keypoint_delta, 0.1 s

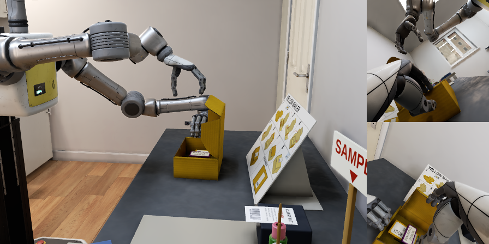R 17 239 1341, 13 99 -2, 98 -13 -18, 82, tips 11 2 134, 25 100 136, 6 100 135, -11 101 131. L 47 445 1424, -14 57 -81, 11 82 56, 24, tips 15 -31 135, 25 -70 135, 7 -72 136, -11 -71 131. Base. Camera 1275, 0 26 97, 100 1 0

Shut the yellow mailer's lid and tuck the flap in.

R553498493491500502500502501t500499500i500500500m500500500r500500500 L499506497498491495502516511t500500499i500501500m500513495r500499500 B500500500
